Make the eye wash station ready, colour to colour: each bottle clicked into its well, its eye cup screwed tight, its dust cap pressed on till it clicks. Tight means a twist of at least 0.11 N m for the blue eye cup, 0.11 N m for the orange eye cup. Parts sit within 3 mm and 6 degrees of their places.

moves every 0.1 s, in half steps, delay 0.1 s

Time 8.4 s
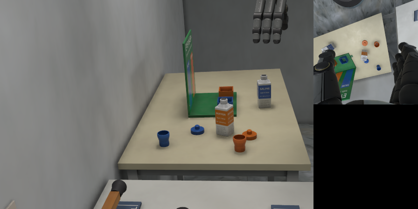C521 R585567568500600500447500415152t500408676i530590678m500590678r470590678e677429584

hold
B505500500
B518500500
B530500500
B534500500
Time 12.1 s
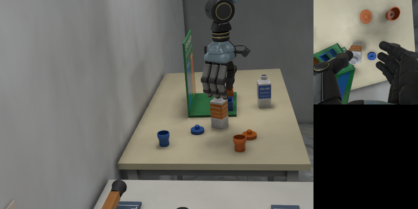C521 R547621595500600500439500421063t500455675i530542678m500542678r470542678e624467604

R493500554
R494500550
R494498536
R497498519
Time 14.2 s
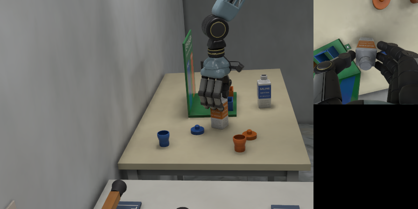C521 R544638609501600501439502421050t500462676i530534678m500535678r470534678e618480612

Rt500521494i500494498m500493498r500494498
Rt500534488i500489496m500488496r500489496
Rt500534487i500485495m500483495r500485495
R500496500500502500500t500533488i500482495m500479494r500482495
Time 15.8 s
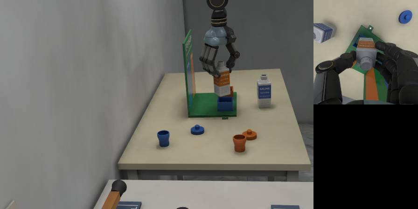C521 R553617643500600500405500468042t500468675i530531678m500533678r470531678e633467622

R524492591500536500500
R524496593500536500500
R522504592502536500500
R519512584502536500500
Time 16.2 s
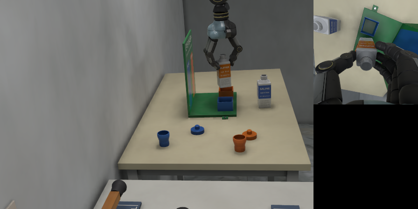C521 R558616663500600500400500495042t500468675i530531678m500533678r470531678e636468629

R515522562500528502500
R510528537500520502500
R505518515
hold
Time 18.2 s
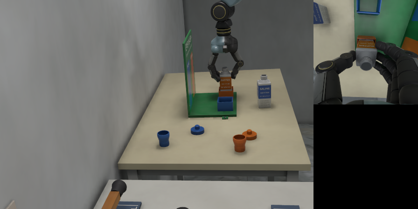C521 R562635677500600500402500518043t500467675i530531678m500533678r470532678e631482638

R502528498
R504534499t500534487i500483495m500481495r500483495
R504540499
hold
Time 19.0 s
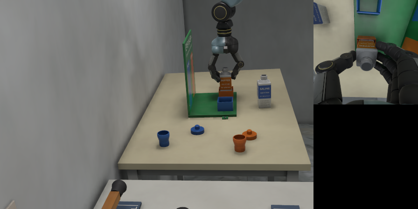C521 R562636677499600500402499518043t500468674i530532677m500534678r470532677e631483638

R500494500
R500492502
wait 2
R500494500t500517495i500491498m500490498r500491498
Rt500500499i500499500m500499500r500499500
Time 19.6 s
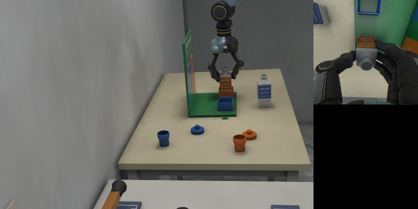C521 R562635677500600500402500518044t500467675i530532678m500534678r470532678e632482637

Rt500499500i500501500m500501500r500501500
hold
Rt500501500i500501500m500501500r500501500
R500498500t500500499m500501500
Rt500497500i500504500m500504500r500504500
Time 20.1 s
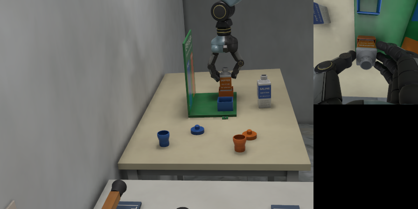C521 R562635677500600500402500518048t500464675i530534678m500536678r470534678e632482637

hold
Rt500497500m500502500r500503500
hold
R500490500t500496501i500502500m500501500r500502500
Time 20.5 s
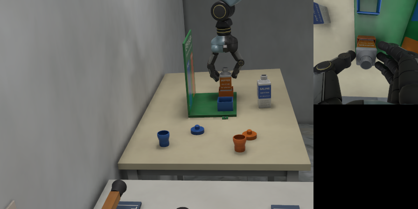C521 R562635677500600500402500518054t500462675i530538678m500539678r470538678e632482637

R500472500i500502500
R500454488500496500500r500502500
R500440467500486500500
R498446440500476500500
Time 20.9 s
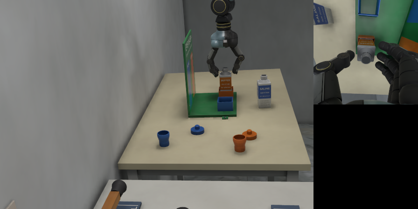C521 R562628676500600500401500515058t500459676i530539678m500540678r470539678e633478636

R495468414500470500500t500499500
R493492400500468498500
R492502396500466498500
R494508397500466500500
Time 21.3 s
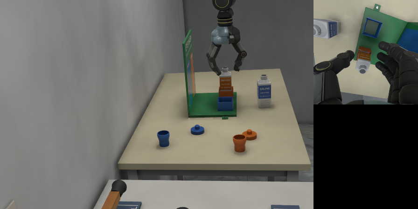C521 R560622657500600500400500493058t500458676i530539678m500540678r470540678e635469628

R494510397500466500500
R494512395500468498500
R494514395500468498500
R492514396498468500500
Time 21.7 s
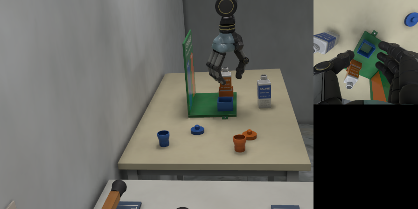C521 R559624634500600501405500468059t500458676i530539678m500540678r470540678e632466619

R492512398498466500500
R494512397500466500500
R494514395500466500500
R494514395500468500500
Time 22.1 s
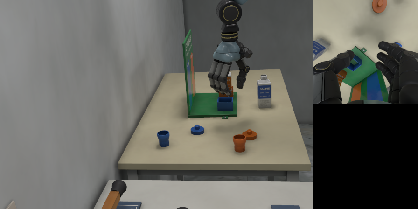C521 R557627612500600500417500445059t500458676i530539678m500540678r470540678e628465610

R494512397500468500500
R492512398500468500500
R494514397498466500500
R494518397498466500500
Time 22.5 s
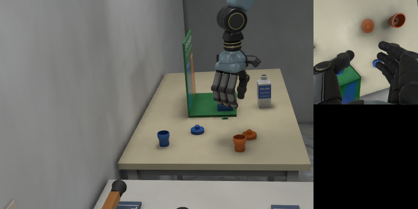C521 R556630589500600501433500426059t500458676i530539678m500540678r470540678e623466600

R495522399500468500500
R493528402500468500500
R494536406500468500500
R496540428500472500500
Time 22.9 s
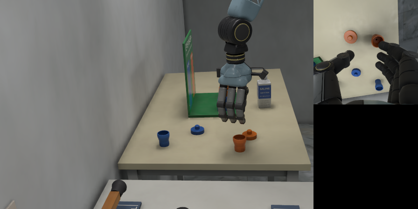C521 R554636567500600500453500412059t500458676i530539678m500540678r470540678e618470590

R498538456498480500500
R501528480498488500500
R499512496
hold
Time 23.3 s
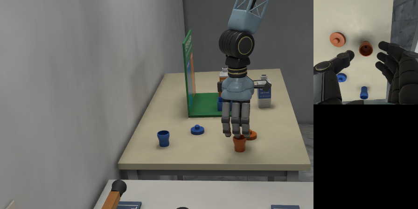C521 R554643559500600500466500406059t500458676i530539678m500540678r470540678e613477585

hold
hold
hold
R500512500502500500500
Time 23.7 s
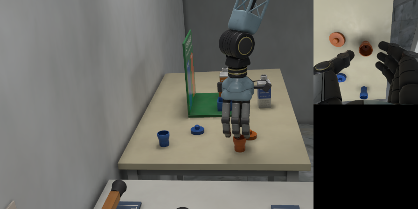C521 R554643559500600500465500406059t500458676i530539678m500540678r470540678e613477585

R500524500506500499500t500502500i500498500m500498500r500498500
R500532498506500499500t500501500i500499500m500499500r500500501
R502532498506500499500t500504500i500498500m500498500r500498500
R502530502t500501500
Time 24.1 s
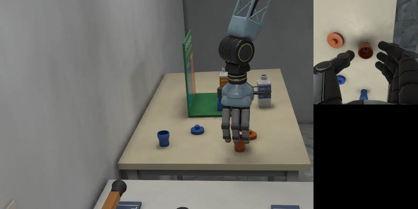C521 R553648558501600503465503406057t500459676i530539678m500539678r470539678e611480581

R500524500502500500500t500501500i500499500
R500512500t500505499i500497499m500497499r500497499
Rt500502500i500499500m500498500r500499500
Rt500502500i500499500r500499500
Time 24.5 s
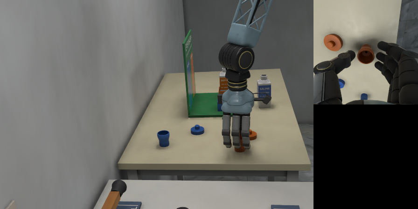C521 R554652559502600505465505406052t500462676i530537678m500537678r470537678e609484579

Rt500505499i500497500m500497500r500497500
Rt500503500i500497500r500497500
Rt500505500i500495500m500494500r500495500
Rt500507500i500492500m500492500r500492500
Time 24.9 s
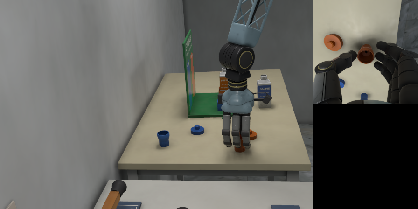C521 R554652559501600505465505406046t500465675i530534678m500534678r470535678e609484579

Rt500510500i500490500m500490500r500490500
Rt500499500i500489500m500501500r500489500
Rt500502499i500502500m500498499r500502500
R500502500t500505498i500503499m500495498r500503499
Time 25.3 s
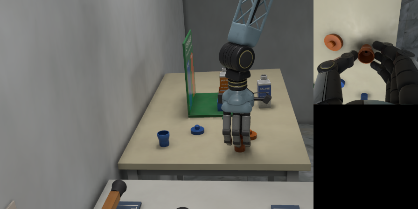C521 R554652559501600505465505406041t500468676i530523678m500532679r470524678e609484579

R500498500t500509497i500503499m500493498r500503499
R501482504500496500500
R502464512500492500500t500509498i500498500m500492498r500498500
R503450538498484500500m500491498
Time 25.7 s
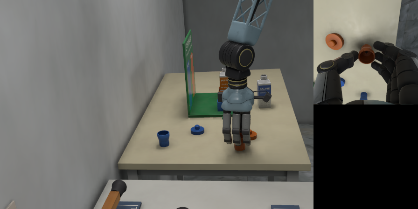C521 R554650559501600505467505406039t500470675i530527677m500533678r470527677e609483579

R503442564498476500500t500507499m500490498
R507446584498470500500i500499500m500489498r500499500
R506450592500470500500i500499500r500499500
R507458596500470498500
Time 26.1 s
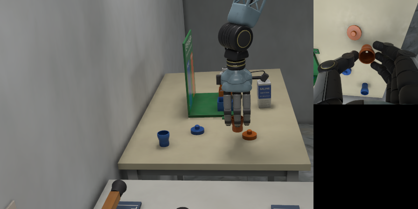C521 R555638574500600504485504401039t500471675i530525677m500533678r470525677e616474591

R507462596498470498500
R507464598498470500500
R507464600500470500500
R507468598500470500500
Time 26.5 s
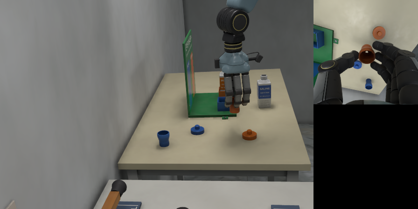C521 R556629595499600503508503400039t500471675i530525677m500533679r470525677e624469609

R505468599500472500500
R505466599498472498500
R507466600500470498500
R507468600500470500500
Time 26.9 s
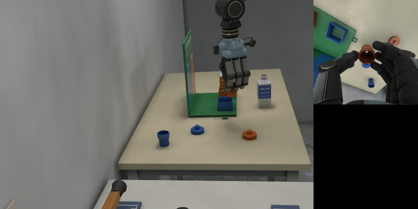C521 R558622616499600502530502405039t500471675i530525677m500533679r470525677e634468626

R507468598500470500500e551506570
R507466598498470500500e550510568
R505468601498470500500e547510561
R507468598500470500500e542510556
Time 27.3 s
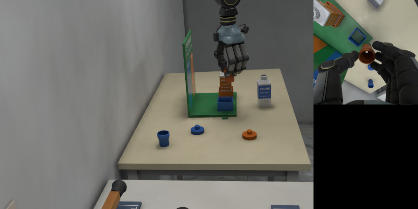C521 R559615638499600501551501414039t500471675i530525677m500533679r470525677e645468641

R507470598500472498500
R505472601500472498500
R505476601500470500500
R507484598500470500500t500508498i500499500m500488497r500499500
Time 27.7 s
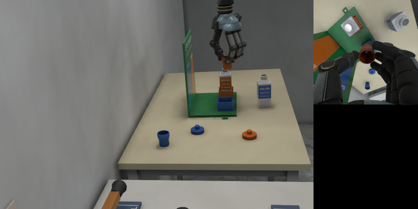C521 R561609660500600500569500428039t500471675i530525677m500533679r470525677e654472652

R506494592500474500500
R503512566500480500500
R502524536500486500500
R500518514502492500500
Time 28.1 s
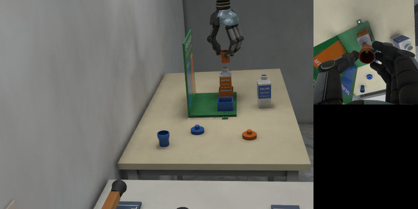C521 R562609676500600499581500441038t500471675i530524677m500533679r470524677e660478661

hold
hold
hold
R498510498
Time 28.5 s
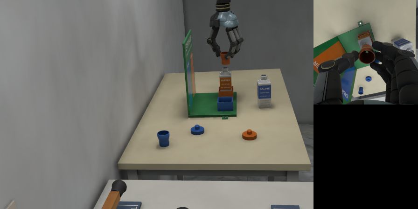C521 R562610678500600500582500443038t500471675i530524677m500533679r470524677e659480662

R496518501
R496520501
R498518500
R500516498
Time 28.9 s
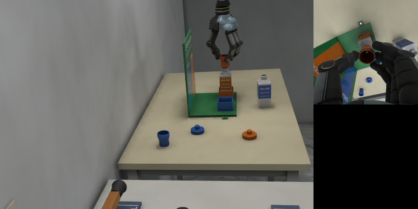C521 R561614678500600500582500443038t500471675i530524677m500533679r470524677e658482663

R500514498
R500512500
R500512500500504500500
R500508500500526500500
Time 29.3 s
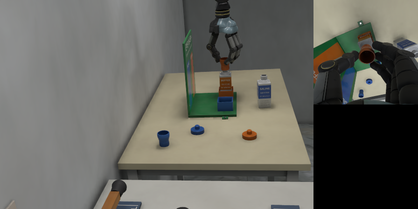C521 R561617678500600500582500443038t500471675i530524677m500533678r470524677e657484663

R502504500500554500500
R502504500500576500500
R504504501498588500500
R504504499498594500500e484484476
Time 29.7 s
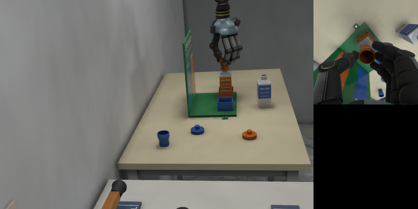C521 R561617678500600500551500414038t500471675i530524677m500532678r470524677e654481660

R504504499500596500500
R504506499500594500500
R504504499500594498500
R504504499500596498500
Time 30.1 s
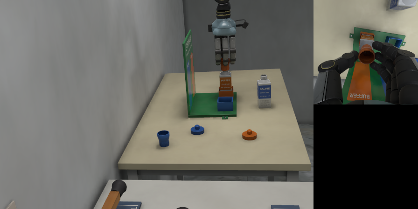C521 R562617678499600500483500401038t500471675i530524677m500532678r470524677e651477654

R504504497500598500500
R504504497500598500500
R504504497500598500500
R504504497500600500500
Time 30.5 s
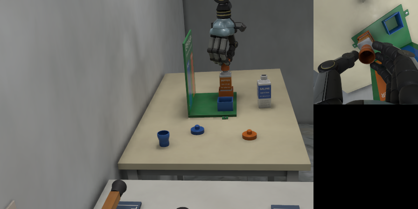C521 R563617678500600500422500438038t500471675i530524677m500533678r470524677e645473646

R501504496500600500500
R501504496498598498500
R501504496498600498500
R502504498500602500500
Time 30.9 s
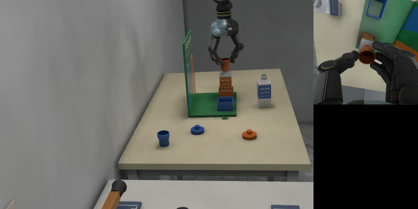C521 R563618677500600500400500507038t500472675i530524677m500533678r470524677e640471637

R499504496500604500500
R499504496500604500500
R500506498500604498500
R500504498500604498500
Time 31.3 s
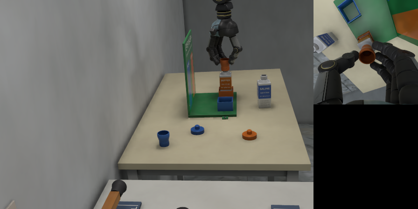C521 R562618677500600500433500574038t500472675i530524677m500533678r470524677e634470628

R498504498500604500500
R498506500500602500500
R498504500500600498500
R498504500500598498500
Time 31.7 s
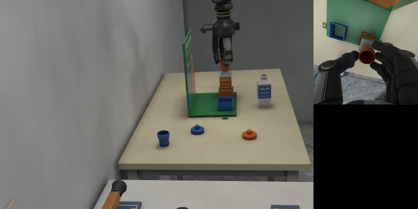C521 R562618677500600500503500600038t500472675i530524677m500533678r470524677e627472619

R500506502500598500500
R500506502500600500500
R500506502500600500500
R500506502500600498500
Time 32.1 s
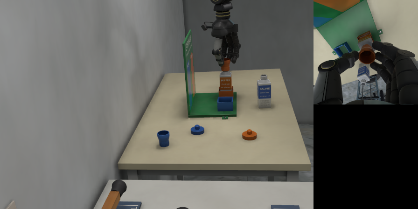C521 R561618677500600500569500572038t500472675i530524677m500533678r470524677e622474611

R501506504500600498500
R501506504500598500500
R503504504500596500500
R505506503500596498500
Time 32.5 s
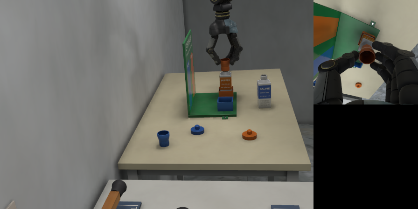C521 R561618678499600500600501507038t500472675i530524677m500533678r470524677e616478604

R503506504500594498500
R503506504500594500500t500506499m500489498
R505506503500586500500t500502499m500495499
R504506501500572498500t500499500m500501500
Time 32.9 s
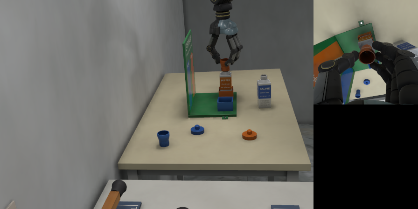C521 R561618678499600500581500441038t500471675i530524677m500533678r470524677e612483597

R502506502500546498500i500501500r500501500
Rt500499500i500502500m500501500r500502500
Rm500501500
Rt500498500i500503500m500502500r500503500
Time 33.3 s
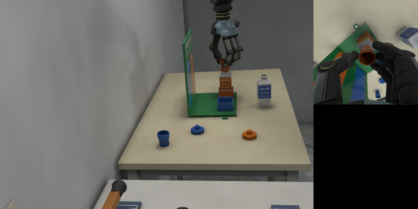C521 R562619679500600500562500422042t500470675i530525677m500535678r470525677e610486594

Rt500493500i500508500m500506500r500508500
Rt500488500i500512501m500508500r500512501
Ri500511501r500511501
Rt500494501m500503500
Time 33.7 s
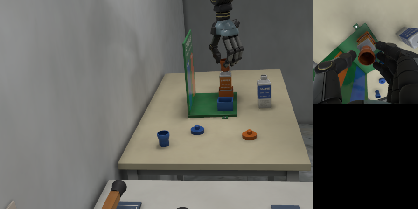C521 R562619679500600500562500422055t500462675i530534678m500541678r470534678e610486594

R500500500500496500500t500498500i500504500m500499500
R500500500500472500500r500502500
R498498500500446500500m500497500
R498498498500426500500
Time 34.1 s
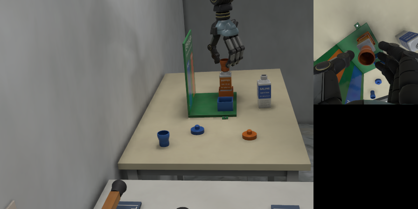C521 R562619678500600500573500431060t500458676i530539678m500541678r470539678e610485595

R498500498500414502500
R497500496500410502500
R498498498500408500500
R497498496500406500500
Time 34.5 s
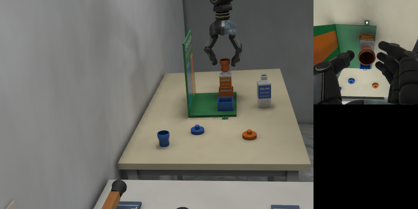C521 R561619678500600500599500489058t500459675i530539678m500540678r470539678e614481601

R500498498500406500500
R501498496500406500500
R501498496500404500500
R501498496498402500500
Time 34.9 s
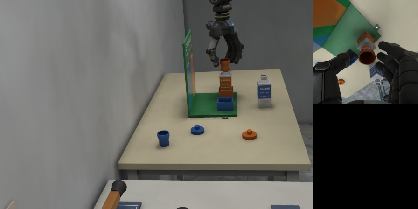C521 R561618677500600501582499557058t500458675i530539678m500540678r470539678e619477608

R502500498498400500500
R502500498500400500500
R504500497500402500500
R504498497498402500500
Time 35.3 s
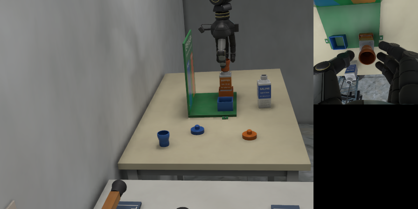C521 R561618677501600501520499598058t500458675i530539678m500540678r470539678e624473615

R504498499498402500500
R504500501500402502500
R504500499500402502500
R502498502500402500500
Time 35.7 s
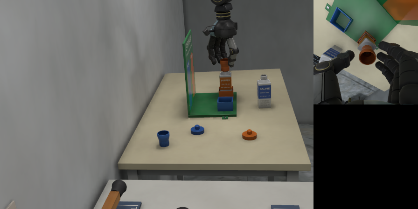C521 R562618676500600501449500586058t500458675i530539678m500540678r470540678e630471624

R503498504500402500500
R502500502500402500500
R502498502500402500500
R502500502498400500500
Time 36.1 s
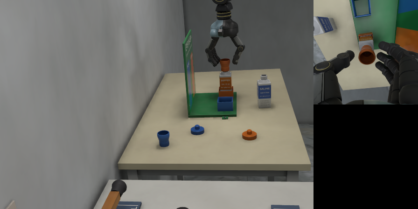C521 R562618677500600501404500528058t500458675i530539678m500540678r470540678e636471632

R503500504498400500500
R501500504500402500500
R498498502500402500500
R498500502500402500500
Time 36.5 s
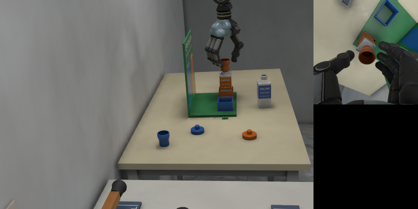C521 R563618677500600500411500455058t500458675i530539678m500540678r470539678e642472642

R499500504500404500500
R498500502500406500500
R498498500500406500500
R498500500500406500500
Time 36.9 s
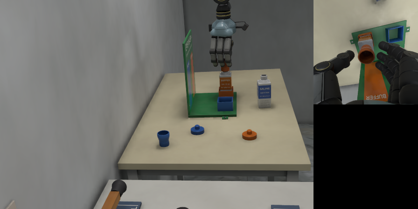C521 R562618678500600500464500407058t500458675i530539678m500540678r470540678e647475650

R498500500500406500500
R496500501500406500500
R498500500500406500500
R498500498500408500500
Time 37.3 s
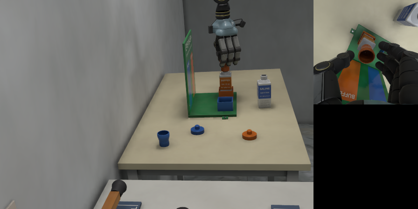C521 R562618678500600500534500406058t500458675i530539678m500540678r470540678e652479657

R498498498500412500500t500502500i500498500m500498500r500498500
R497500496498422500500t500505500i500495500m500494500r500495500
R497500496498438500500t500508500i500491500m500491500r500491500
R500500500500466502500t500511500i500489500m500489500r500489500
